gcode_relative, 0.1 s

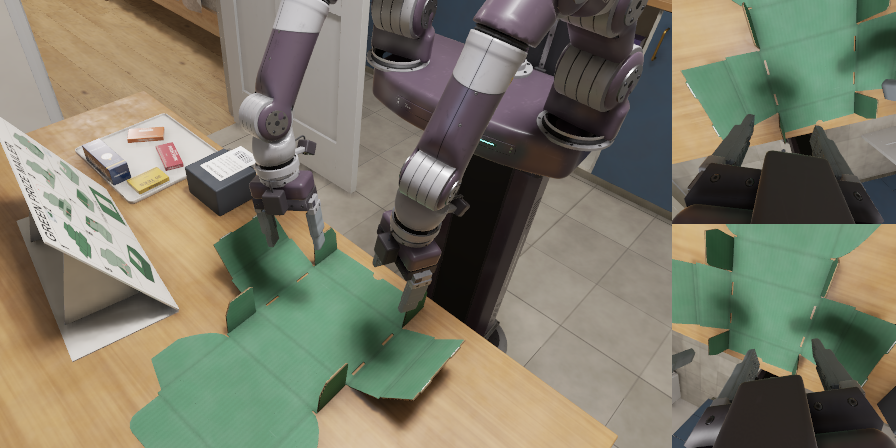R 474 -83 975, 0 24 -97, 41 -88 -22, 76. L 441 104 984, -2 -13 -99, -42 -90 12, 81. Base. Camera 930 385 1617, -56 -47 -68, -66 75 3

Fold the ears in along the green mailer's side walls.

T1 G91 G1 X0.4 Y7.8 Z-5.6 A0.9 B-2.2 C7.6 S78.4
T2 G91 G1 X-10.0 Y1.8 Z-3.5 A1.1 B-1.0 C-8.0 S83.8
